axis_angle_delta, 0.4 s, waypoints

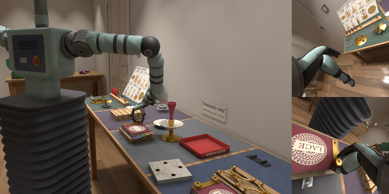R 265 -383 865, 1 1 -100, -26 96 0, 29, tips 12 18 104, 18 60 105, 4 60 105. L 378 413 1104, 0 0 -100, -100 0 0, 81, tips 13 10 103, 18 -89 104, 3 -90 105. Base. Camera -793 -1026 1289, 85 48 -23, 49 -87 0

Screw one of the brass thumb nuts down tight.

right position: 0.1 0.0 0.0; rotation: -0.01 0.00 1.00 50.0; gripper: 2.8; thumb: 0.0 0.0 0.0; index: 0.0 0.0 0.0; middle: 0.0 0.0 0.0
left position: 0.1 0.0 0.0; rotation: -0.18 -0.92 -0.35 0.1
base: 0.0 0.0 0.0
